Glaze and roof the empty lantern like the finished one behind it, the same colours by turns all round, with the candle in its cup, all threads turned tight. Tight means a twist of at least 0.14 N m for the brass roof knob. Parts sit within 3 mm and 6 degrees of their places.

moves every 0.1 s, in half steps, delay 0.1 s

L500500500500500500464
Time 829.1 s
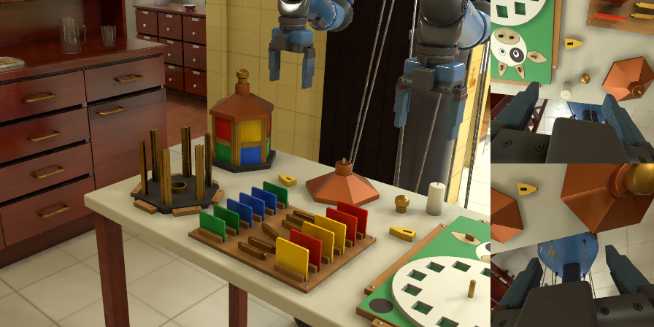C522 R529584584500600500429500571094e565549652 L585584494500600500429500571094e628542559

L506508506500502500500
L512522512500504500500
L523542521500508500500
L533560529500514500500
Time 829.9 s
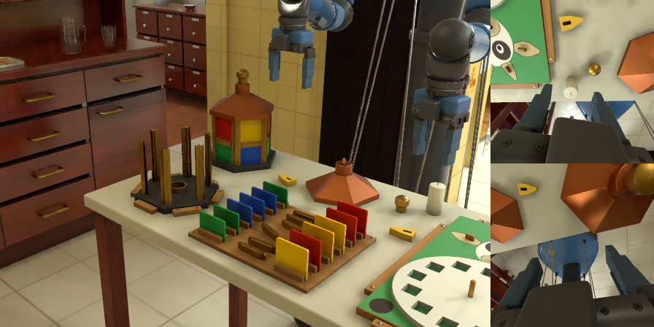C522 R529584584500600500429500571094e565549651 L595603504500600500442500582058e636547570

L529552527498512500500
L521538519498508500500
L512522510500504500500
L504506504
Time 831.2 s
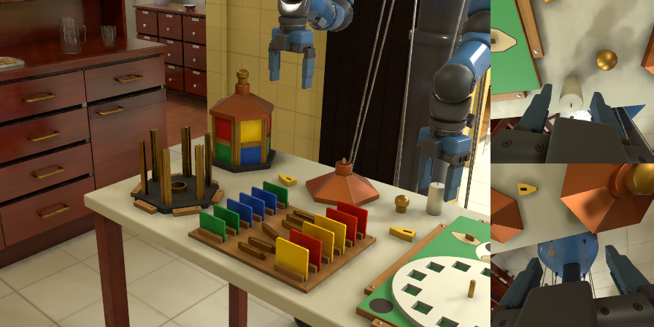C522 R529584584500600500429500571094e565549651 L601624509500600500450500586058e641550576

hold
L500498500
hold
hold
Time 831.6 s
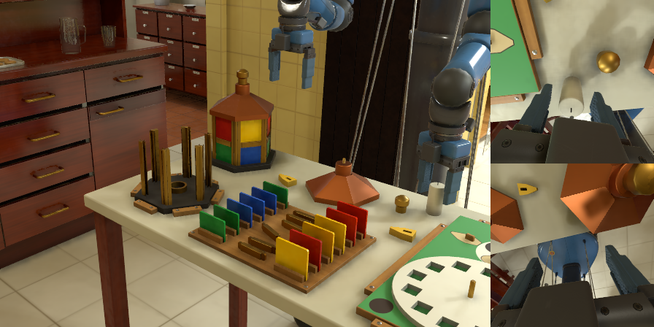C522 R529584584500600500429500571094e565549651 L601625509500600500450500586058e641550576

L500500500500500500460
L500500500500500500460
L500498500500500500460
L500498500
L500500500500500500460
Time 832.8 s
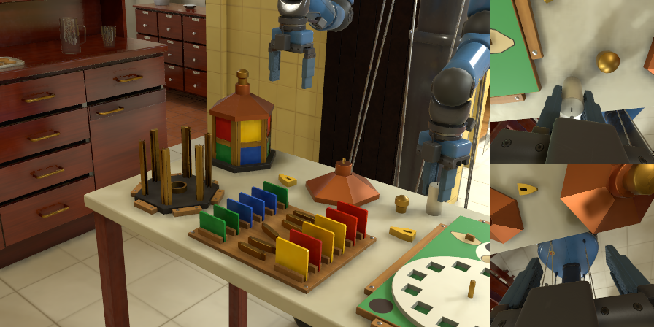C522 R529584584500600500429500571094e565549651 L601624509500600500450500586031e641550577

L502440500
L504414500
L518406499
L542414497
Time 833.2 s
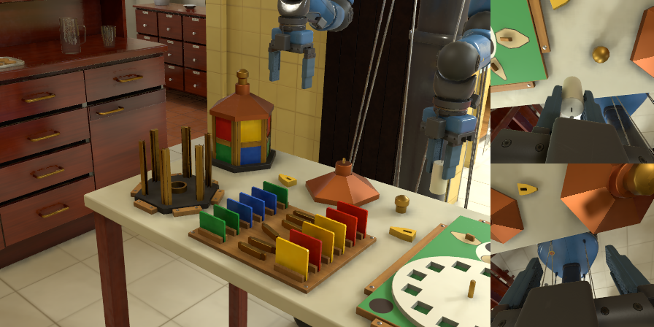C522 R529584584500600500429500571094e565549651 L601609509500600499450500586031e642550578

L566430494
L580448490
L574464490
L556478494
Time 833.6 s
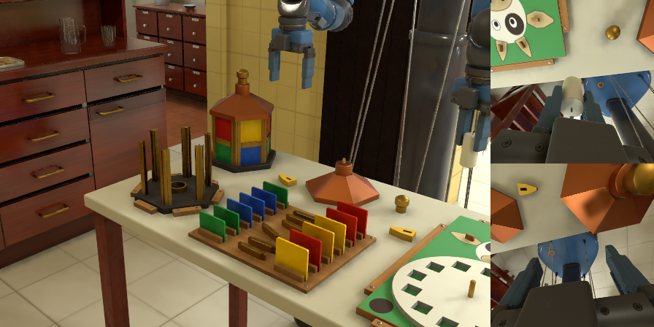C522 R529584584500600500429500571094e565549651 L617595507500600500450500586031e646551581

L534488497
L514496498500500500500
hold
hold
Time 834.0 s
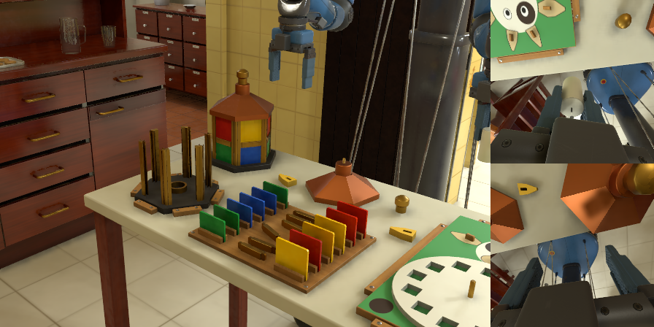C522 R529584584500600500429500571094e565549651 L622593507500600500450500586031e647551581

hold
B500500498
L500498500 B501502492
B503504483
B505505474
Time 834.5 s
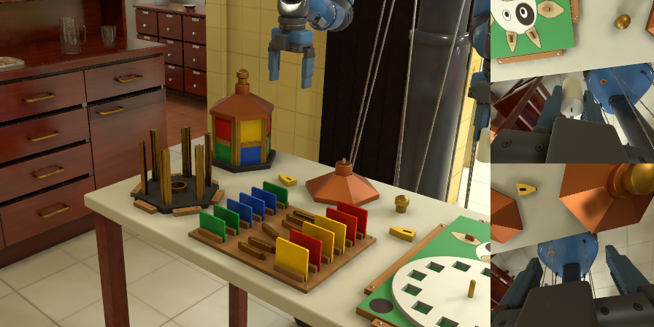C522 R528584586500600500430500572094e565549652 L620593506500600500451500587031e645551579

B506506465
B508508457
B509510450
B510511444
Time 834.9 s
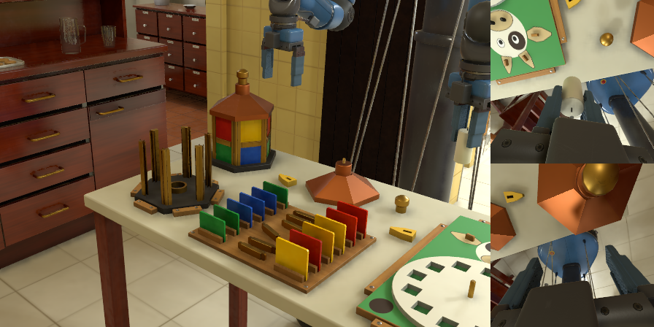C522 R521584593500600500439500579094e566549655 L604593503500600500462500592031e636551573

B511512437
B513512431
B513513427
B514514424
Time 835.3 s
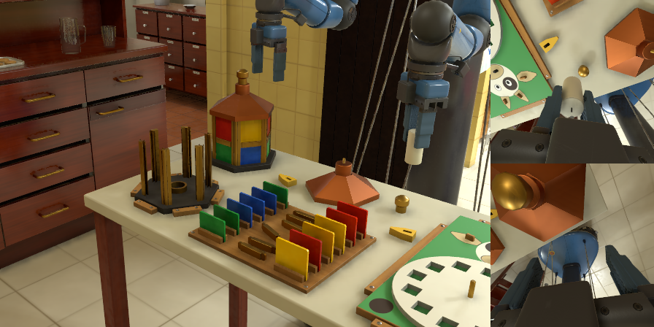C522 R514584605500600500454500589094e568549658 L580593503500600500478500597031e626551567

B514514421
B515514419
B515515419
B515515420
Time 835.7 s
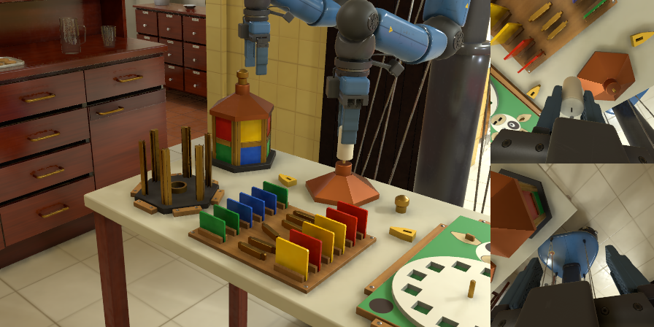C522 R507584627500600500479500598094e574549664 L543593511500600500505500600031e601551559

B514514421
B513514424
B513513428
B513513431
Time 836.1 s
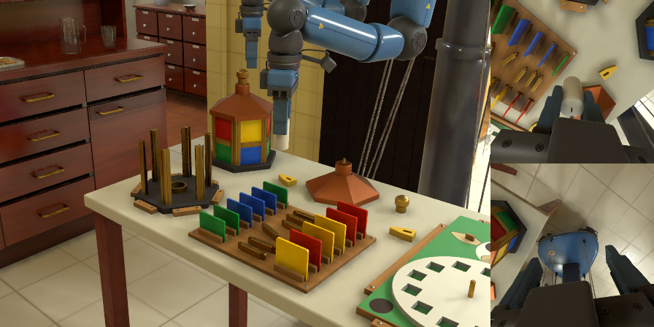C522 R505584644500600500500500600094e578549667 L516593523500600500526500597031e586551559

B511512437
B510511443
B509509450
R502498500 B508508458
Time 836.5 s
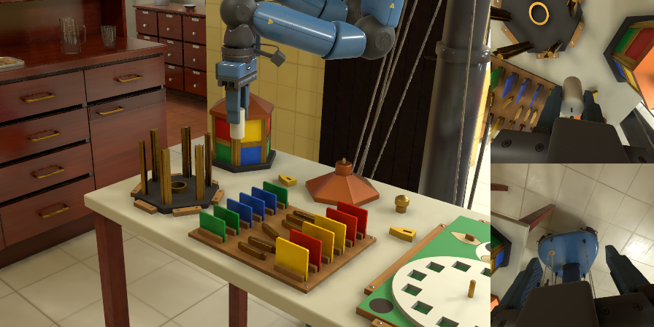C522 R508584663500600500522500598094e584549668 L492593542500600500546500589031e567551562

B506506466
B504505474
B502503483
B501501492
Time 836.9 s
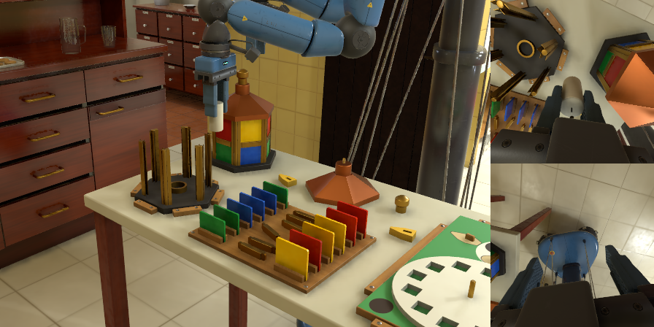C522 R510584670500600500531500595094e586549669 L483593552500600500554500584031e560551564

hold
hold
hold
hold
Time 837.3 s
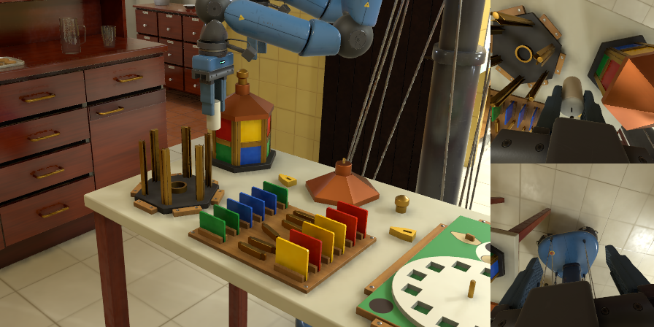C522 R510584671500600500532500595094e587549669 L483593553500600500555500584031e560551564

L490486488
L481470473
L465462455
L452464437498502500500
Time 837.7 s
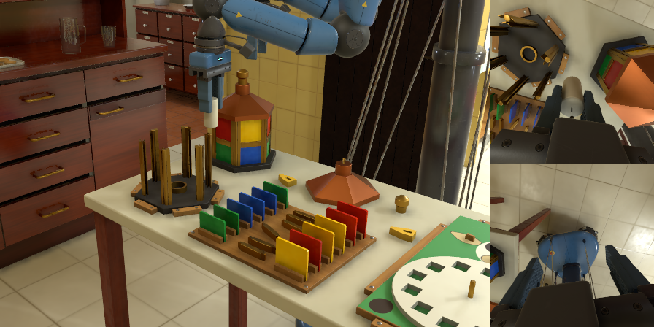C522 R510584671500600500532500595094e586549669 L480589549500600500555500584031e554550562

L444474426
L442490424
L450518435500502500500
L461546449
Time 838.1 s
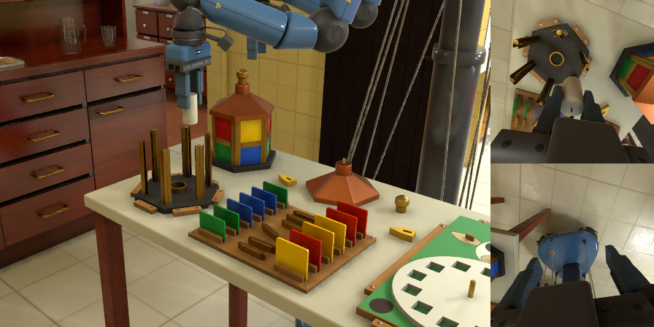C522 R510584671500600500532500595094e586549669 L467585533500600500556500583031e540545556

L479572471
L494590492
L500594500
L502588502
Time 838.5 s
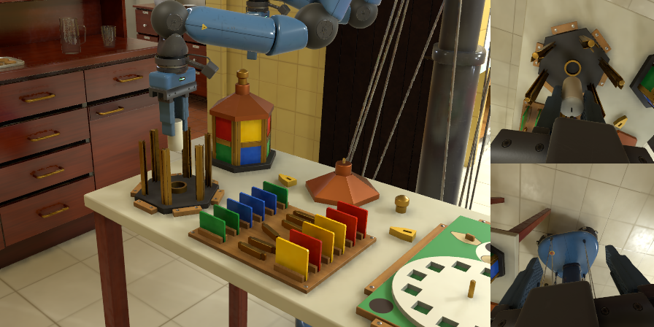C522 R510584671500600500532500595094e586549669 L463602528501600500556499583031e538544554

L502566502
L502544502
L500520500
L502506500
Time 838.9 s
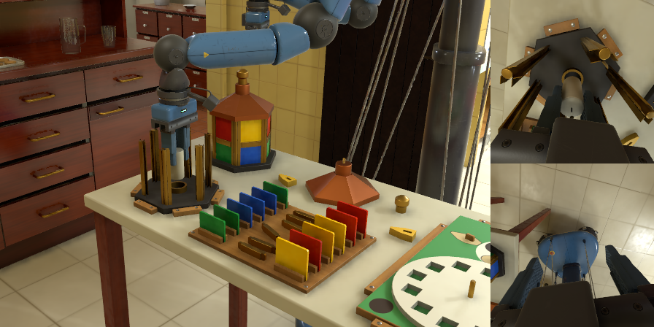C522 R510584671500600500532500595094e586549669 L463615528500600500556500583031e538544554

hold
hold
hold
hold
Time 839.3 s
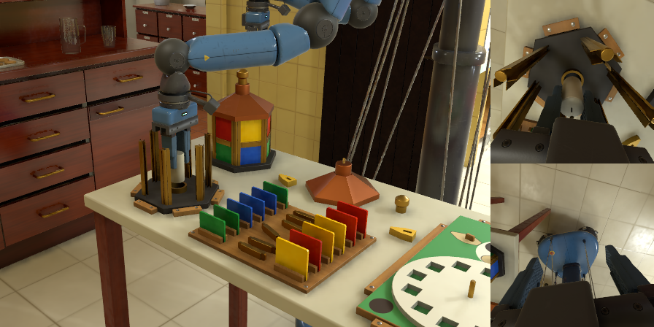C522 R510584671500600500532500595094e586549669 L464615528500600500556500583031e538544554

L500506502
L500514502
L500516500
L500514500
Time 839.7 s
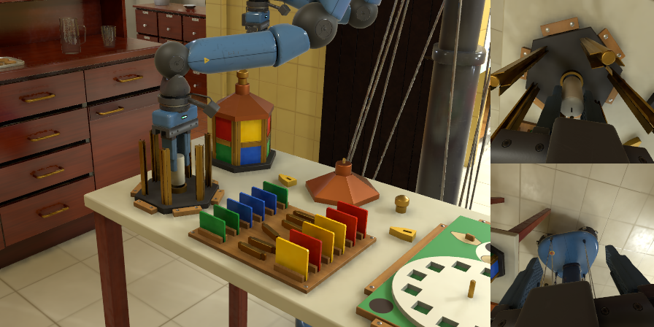C522 R510584671500600500532500595094e586549669 L463618528500600500556500583031e538544554

L502516500
L500516500
L502520500
L502522500
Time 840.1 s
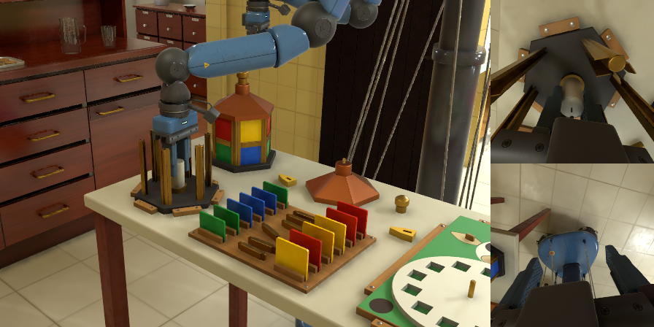C522 R510584671500600500532500595094e586549669 L463620528500600500556500583031e537543554

L502524500
L502526500
L502528500
hold
